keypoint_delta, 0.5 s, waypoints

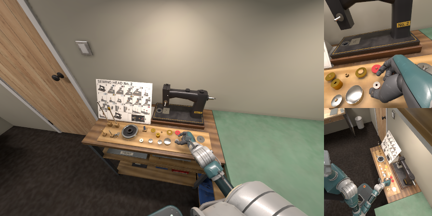R 101 611 359, -63 70 34, 48 0 88, 20, tips 15 22 125, 15 71 125, 7 43 74, -10 40 66, -21 39 60. Base. Head -21 44. Camera 654, 0 69 72, 100 0 0

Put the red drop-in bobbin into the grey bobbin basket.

R500503501502500504498500496t500501500i500500500m500500500r500500500l500500500 B500500500
